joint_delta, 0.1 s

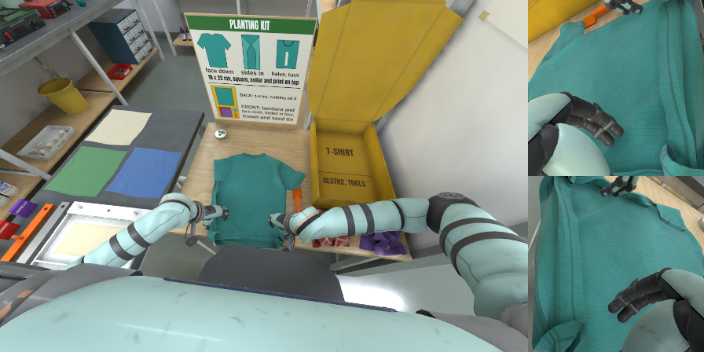R joints 50 36 -92 119 41 -73 80, 260 -22 825, -13 -11 -99, 65 74 -16, 49, tips 12 8 105, 18 70 106, 4 70 105. L joints -7 44 -29 127 55 -78 19, 263 203 827, -12 12 -98, -70 70 17, 50, tips 13 -8 105, 18 -70 106, 4 -71 105. Torso joints 337. Base. Head 7 55. Camera 83 9 1454, 53 7 -85, 12 -99 0

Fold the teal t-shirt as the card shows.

R501504500499500506496501t500500500i500500500m500500500 L504498499496501500499500t500500500i500500500m500500500 B500500500
